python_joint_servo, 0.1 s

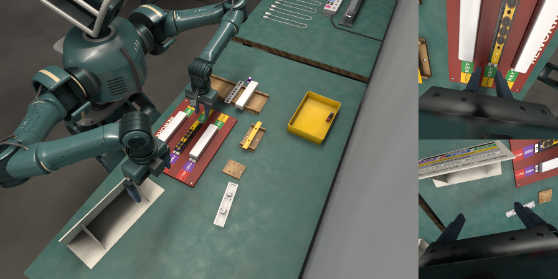R joints 117 51 -96 94 -72 104 -136, 460 -269 995, 0 0 -100, 0 100 0, 110. L joints 106 38 -104 125 -82 80 -1, 343 115 839, -1 1 -100, -100 -9 1, 32. Torso joints 258. Base. Camera 810 -506 1682, -35 50 -79, 83 56 -1
right.servo_j([2.034, 0.892, -1.668, 1.642, -1.259, 1.812, -2.368])
right.gripper.move(0.110)
left.servo_j([1.845, 0.670, -1.811, 2.184, -1.425, 1.402, -0.009])
left.gripper.move(0.032)
torso.move(0.258)
base.move(0.000, 0.000, 0.000)

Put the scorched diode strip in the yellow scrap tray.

right.servo_j([2.032, 0.893, -1.668, 1.644, -1.260, 1.810, -2.367])
left.servo_j([1.819, 0.500, -1.791, 2.116, -1.428, 1.376, 0.094])
